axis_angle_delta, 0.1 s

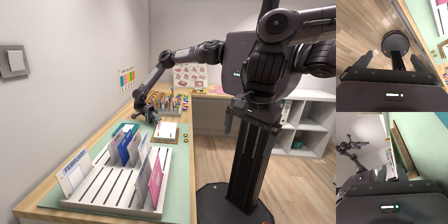R 316 -366 60, -1 99 -17, -17 -17 -97, 30. L 397 161 222, -15 -10 -98, -1 -99 10, 110. Base. Camera 839 348 465, -59 -72 -36, -78 63 3

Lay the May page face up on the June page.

right position: -0.1 -0.3 0.0
left position: 0.0 0.0 0.0; rotation: -0.93 -0.37 -0.04 0.1
base: 0.0 0.0 0.0
